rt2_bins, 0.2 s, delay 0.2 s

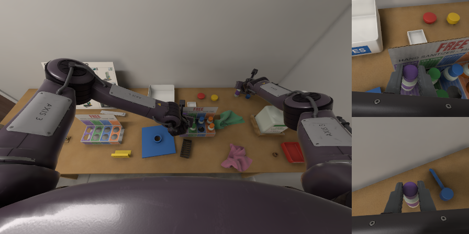R 772 -451 94, 70 -23 -67, -31 -95 0, 23. L 512 -48 134, 71 -19 -68, -26 -97 0, 24. Base. Head 0 57. Camera 127 -2 721, 54 0 -84, 0 -100 0

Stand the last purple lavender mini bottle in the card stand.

0 128 128 128 128 128 128 212 128 128 124 128 128 128 211 128 128 128 128 128
